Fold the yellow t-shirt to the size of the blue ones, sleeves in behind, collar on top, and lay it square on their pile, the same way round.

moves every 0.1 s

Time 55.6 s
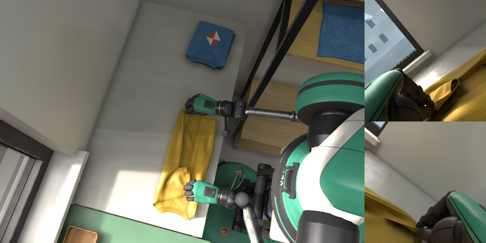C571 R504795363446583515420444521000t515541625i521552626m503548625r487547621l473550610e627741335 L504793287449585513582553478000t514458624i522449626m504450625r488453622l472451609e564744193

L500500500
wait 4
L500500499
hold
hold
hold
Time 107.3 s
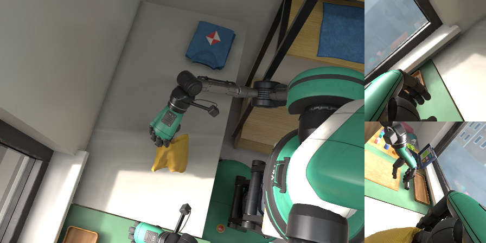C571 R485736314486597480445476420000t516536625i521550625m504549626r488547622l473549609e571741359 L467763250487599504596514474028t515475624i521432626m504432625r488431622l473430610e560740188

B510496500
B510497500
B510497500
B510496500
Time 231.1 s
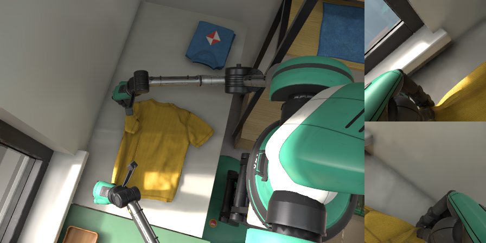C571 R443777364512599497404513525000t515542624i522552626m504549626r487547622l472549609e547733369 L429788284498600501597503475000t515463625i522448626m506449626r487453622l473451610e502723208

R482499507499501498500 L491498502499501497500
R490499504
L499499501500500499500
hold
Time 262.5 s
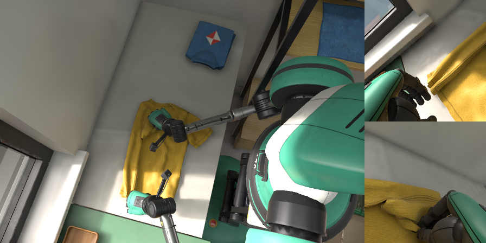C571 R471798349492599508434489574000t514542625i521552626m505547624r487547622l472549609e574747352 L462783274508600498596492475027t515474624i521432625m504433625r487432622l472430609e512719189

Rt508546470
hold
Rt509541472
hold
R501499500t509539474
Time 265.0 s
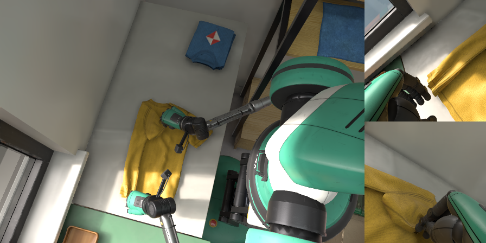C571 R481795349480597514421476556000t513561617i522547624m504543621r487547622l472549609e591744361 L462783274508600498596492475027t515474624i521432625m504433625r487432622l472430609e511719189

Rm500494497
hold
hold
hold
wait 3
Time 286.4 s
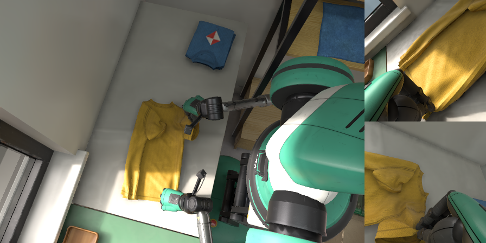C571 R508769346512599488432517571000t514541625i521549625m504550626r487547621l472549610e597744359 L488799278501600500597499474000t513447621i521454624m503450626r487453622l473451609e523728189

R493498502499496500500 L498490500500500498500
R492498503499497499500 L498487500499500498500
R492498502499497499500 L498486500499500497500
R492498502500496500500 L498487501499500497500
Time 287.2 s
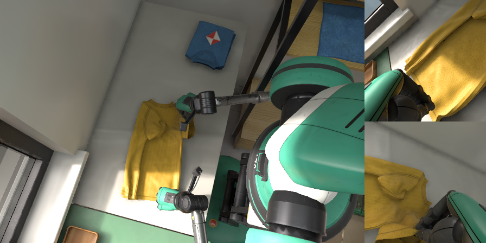C571 R503768348514598488426519565000t514541625i521549625m504551626r487547621l472549610e592744361 L486790278507600498596493474000t513450621i522452625m504448626r487449622l473449609e520726188

Lt502490495i500506498m500506497
Lt501492496i500505499m500505498
Lt500505501i501498501m500501500
Lt499508502i501496502
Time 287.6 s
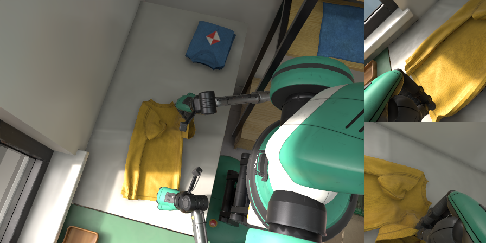C571 R503768348514598488426519565000t514541625i521549625m504551626r487547621l472549610e592744361 L486790278507600498596493474000t513450621i523452625m503449626r487449622l473447609e520726188

Lt499506501i501497501m501501499
Li501497501
Lt498504500i501497501
hold
Lt498505501i502496501m499500500l500499500
L501500500500500501500t497512502i503490502m499493501r500493500l499493501
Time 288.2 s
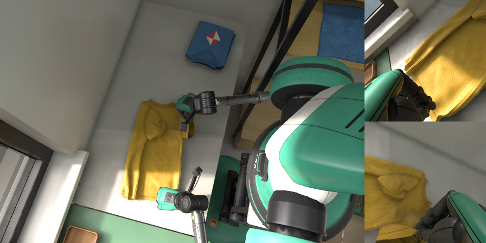C571 R503768348514598488426519565000t514541625i521549625m504551626r487547621l472549610e592744361 L486790278507600498596493474000t513451620i524453625m503449626r487449622l473447609e520726188

Lt497523502i503480504m499485502r500488500l499486501
L502501501500500501500t497528502i503476505m500484501r501485500l500482500
L503501501500500502500t500518500i500480501m501486499r501490499
L502501500t502508501i499487500r500491500l501493499
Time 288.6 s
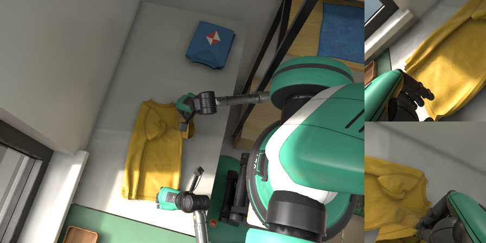C571 R503768348514598488426519565000t514541625i521549625m504551626r487547621l472549610e592744361 L487791278505600498597495474030t510477622i526432629m502433626r488434622l472429609e521726188

L502501500501500501500i499495498
L502502500501500501500t502500501i498499498m501499500
L502502500500500502500t502499501i498501498l500499500
L501503500i498501499
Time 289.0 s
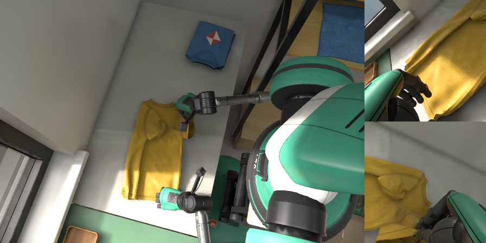C571 R503768348514598488426519565000t514541625i521549625m504551626r487547621l472549610e592744361 L488791278503600499597497474036t513479623i523428626m504428626r488429622l473427609e522727188

L501504500500500501500
L502505501501500501500
L502506500501500502500t501500501i499500500
L501508500
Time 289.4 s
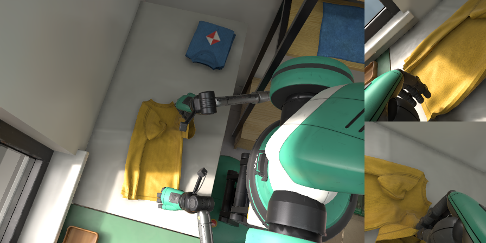C571 R503768348514598488426519565000t514541625i521549625m504551626r487547621l472549610e592744361 L488793278501600500597499474036t514478624i522428626m504428626r487429622l473426609e523727188

L501510500500500501500t501499501
L501511500500500501500i499501499
L501511500500500501500
hold
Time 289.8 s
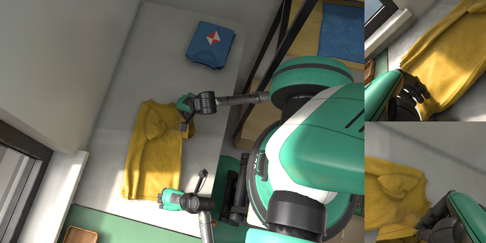C571 R503768348514598488426519565000t514541625i521549625m504551626r487547621l472549610e592744361 L489798278499600500597501474034t515478625i521429625m504428626r487429622l473426609e524729189

hold
hold
L500500500
L500502500
L500503500
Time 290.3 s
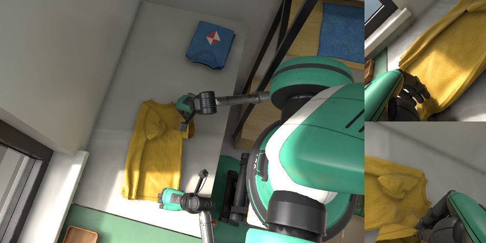C571 R503768348514598488426519565000t514541625i521549625m504551626r487547621l472549610e592744361 L489799278499600500597501474034t515477625i521429625m504429626r487429622l473426609e524729189

L500503500
L500503500
L501503499500500500500
Lm500499500
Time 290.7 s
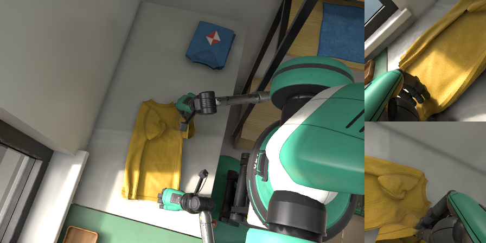C571 R503768348514598488426519565000t514541625i521549625m504551626r487547621l472549610e592744361 L488799278498600500597502474034t515477625i521429625m504429625r487429622l473426609e524729189

Li500499501
hold
Li501499501
Li501498500
hold
L500503500
hold
Lm500499501
Lt500495500i500503501m500502501r500505500l500504500
Lt500494500i500504501m500504501r500506500l500505500
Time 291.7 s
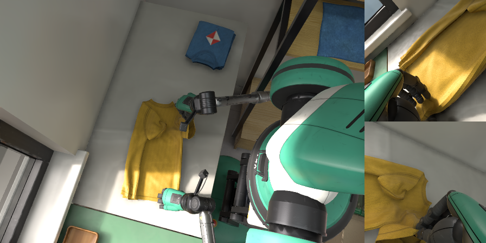C571 R503768348514598488426519565000t514541625i521549625m504551626r487547621l472549610e592744361 L488799278498600500597502474032t515476625i521430625m504429625r487430622l473427609e525729189

L501502500t500494500i500505500m500504500r500506500l500505500
L502503500500500499500t500495500i500507499m500505500r500506500l500505500
Ri496473485 L502503499t500495500i500507499m500505500r500506500l500505500
L502502499t500495500i500506500m500504500r500506500l500505500
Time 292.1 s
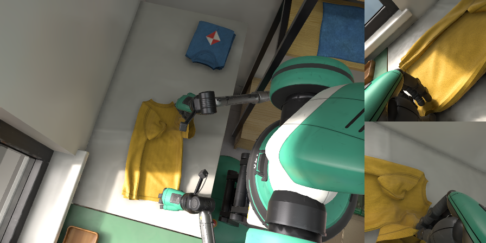C571 R503768348514598488426519565000t514541625i522549625m504551626r487547621l472549610e592744361 L488799279498600501597502474018t515469625i521437625m504435625r487438622l472434609e525729189

Lt500495500i500505500m500504500r500506500l500505500
Lt500495500i500505500m500504501r500506500l500505500
L501503500t500495500i500506500m500504501r500506499l500505500
Lt500494500i500506500m500505500r500506499l500505500
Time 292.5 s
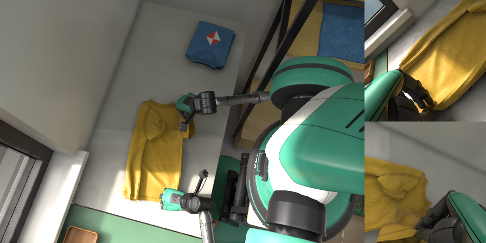C571 R503768348514598488426519565000t514541625i522549625m504551626r487547621l472549610e592744361 L488799279498600501597502474008t515464625i521442626m504441625r487446622l472440609e525729189

Lt500494500i500507500m500505500r500506500l500505500
L502503499t500493500i500507499m500505500r500505500l500505500
L502502499t500493499i500508498m500505500l500505500
Li499504499m500506500l500505500
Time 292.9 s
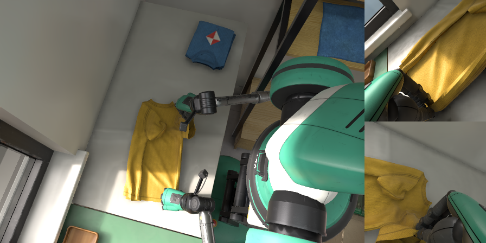C571 R503768348514598488426519565000t514541625i522549625m504551626r487547621l472549610e592744361 L488799279498600501597502474000t515461626i522446627m504445626r487452622l472447609e525729189

Lt500495498i499504499m500502499r500501500l500504500
Lt501484495i498510497m500504498
L501503499t502474490i498515494m501506497
Lt503468486i498518492m501508496
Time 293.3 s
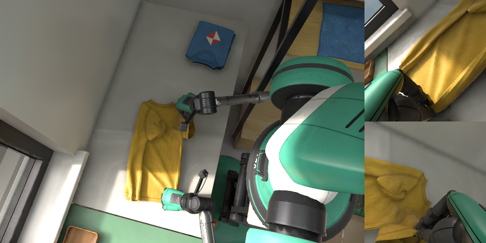C571 R503768348514598488426519565000t514541625i522549625m504551626r487547621l472549610e592744361 L488799279498600501597502474000t515460626i520447626m504447625r487453622l472451609e525729189

hold
hold
Lt502471487i493516493
Li492514494
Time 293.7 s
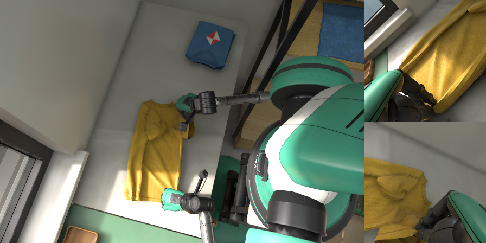C571 R503768348514598488426519565000t514541625i522549625m504551626r487547621l472549610e592744361 L488799278498600501597502474000t516458625i527449626m504447625r487453622l472451609e525729189

hold
Li495517493
hold
L500503499i501519492
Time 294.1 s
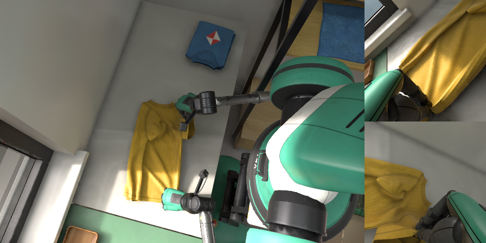C571 R503768348514598488426519565000t514541625i522549625m504551626r487547621l472549610e592744361 L489799279498600501597502474000t510458625i517446626m504445626r487453622l472451609e525729189

Li503518493
hold
hold
L500502499
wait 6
L500498499500500499500
L499494499499500498500
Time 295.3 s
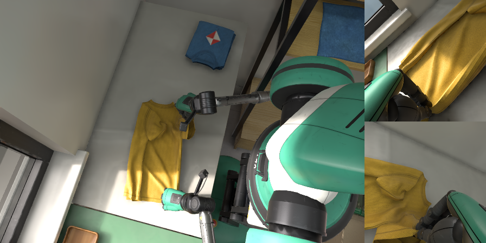C571 R503768348514598488426519565000t514541625i522549625m504551626r487547621l472549610e592744361 L489799278499600500597501474000t511458625i517447626m504445626r487453622l472451609e524729189

L497490500499500497500
L497488500499500497500
L497487500499500497500
L497487500499500496500
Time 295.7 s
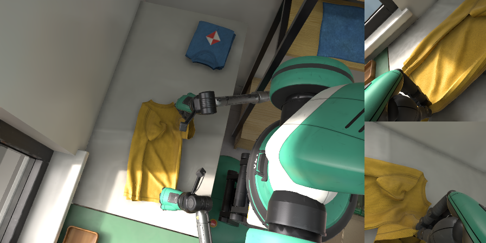C571 R503768348514598488426519565000t514541625i522549625m504551626r487547621l472549610e592744361 L488794278503600499597497474000t511458625i517447626m504445626r487453622l472451609e523728189

L498488500500500496500
L498490500
L499494500499500499500
hold
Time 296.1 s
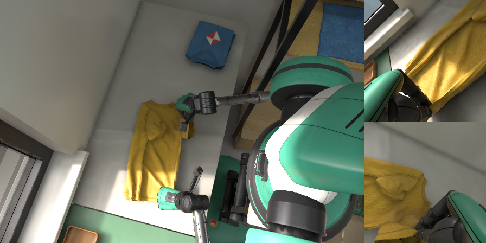C571 R503768348514598488426519565000t514541625i522549625m504551626r487547621l472549610e592744361 L487790278507600498596493474000t511458625i517447626m504445626r487453622l472451609e521727188

hold
hold
hold
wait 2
R495500501500497499500 L498498500500500499500
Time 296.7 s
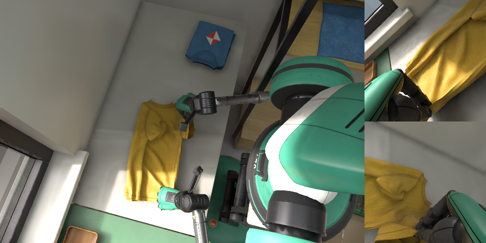C571 R503768348514598488426519564000t514541625i522549625m504551626r487547621l472549610e592744361 L487790278507600498596493474000t511458625i517447626m504445626r487453622l472451609e521727189

R490500503500495499500 L495497501500500498500
R487500504500494499500 L493497501500500497500
R485500504499493499500 L493497501499500497500
R484500504499492500500 L493497501499500496500
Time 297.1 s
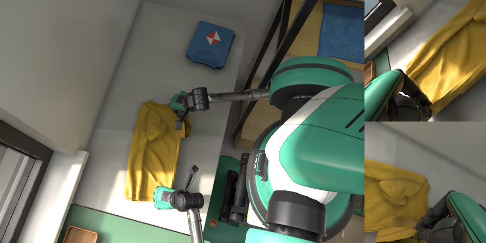C571 R497768349517598489420521556000t514542624i522549625m504551626r487547621l472549610e587744363 L484789279511599497596488474000t511458625i517447626m504445626r487453622l472451609e519726189

R483501504499491500500 L493497501499500496500
R483502505499491499500 L492498501499500496500
R482502505499491499500 L492499501499500496500
R481504505499490499500 L492500501499499496500
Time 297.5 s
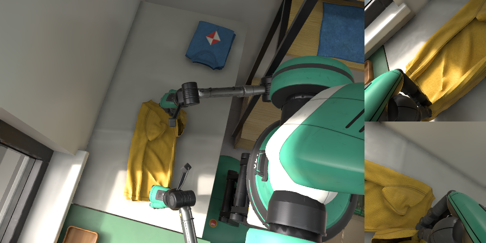C571 R489769351520597490413523544000t514542624i522549625m504551626r487547621l472549610e580744365 L481788279517598495595482475000t511458625i517447626m504445626r487453622l472451609e517726191

R481506505499490498500 L492501502499499496500
R481508505498490497500 L493502502499499496500
R481511505498490497500 L493503501499499496500
R481513505499490497500 L492504501499498496500
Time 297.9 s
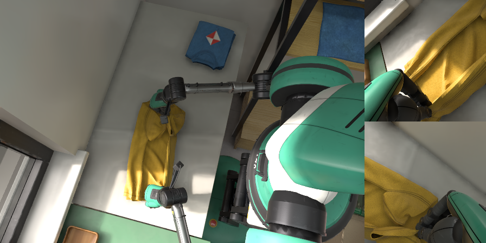C571 R481774354527596492409528529000t514542624i522549625m504551626r487547621l472549610e572742367 L478789280524597494594476477000t511458625i517447626m504445626r487453622l472451609e515727194

R482514504499490497500 L493504501499498496500
R484515504499490497500 L494504501499499496500
R486516504499491497500 L494505501500499496500
R488516503499492498500 L494505501500499497500
